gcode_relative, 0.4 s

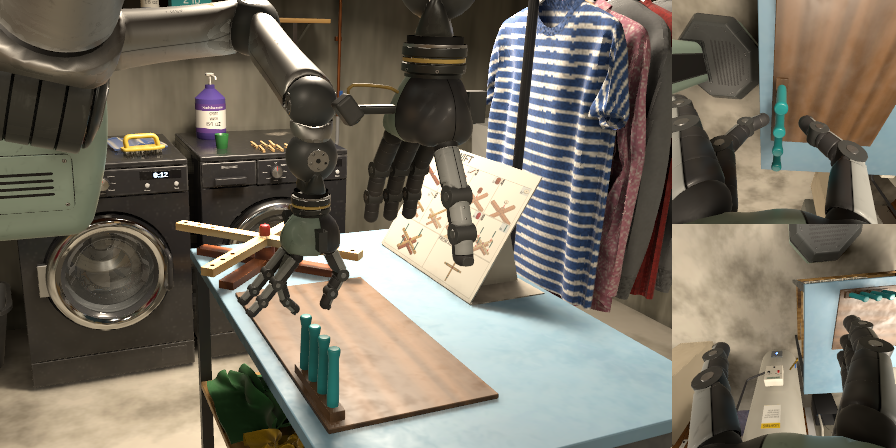R 415 -337 379, 0 0 -100, 0 100 0, 126, tips 0 -75 145, 23 74 147, 0 74 147, -23 74 147. L 433 38 143, 1 1 -100, 100 1 1, 34, tips 0 27 145, 23 -101 131, 0 -25 147, -23 -100 131. Base. Camera 82 -922 580, 36 89 -29, 93 -37 2

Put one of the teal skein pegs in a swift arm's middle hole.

T1 G91 G1 X0.0 Y-0.5 Z-0.1
T2 G91 G1 X-1.5 Y1.0 Z-4.2 A0.0 B0.0 C0.0 S34.0
